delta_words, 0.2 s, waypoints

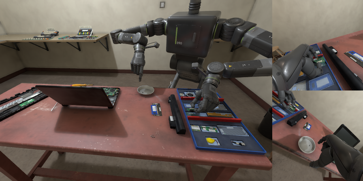R 20 321 653, -1 99 -12, -13 -12 -98, 53, tips 15 0 125, 15 94 125, 6 43 74, -10 40 66, -22 39 60. L 245 371 404, -52 83 -19, 10 28 96, 10, tips 18 -28 106, 18 -63 108, 7 -44 68, -10 -42 60, -22 -41 54. Base. Camera 399, -1 54 84, 100 2 0

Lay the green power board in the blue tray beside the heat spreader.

R right 0 open 1i500500500m500500500r500500500l500500500 L down 1 ccw 1 tipright 1 close 3t499499499i501503498m500500499r500500500l500500500 B500500500
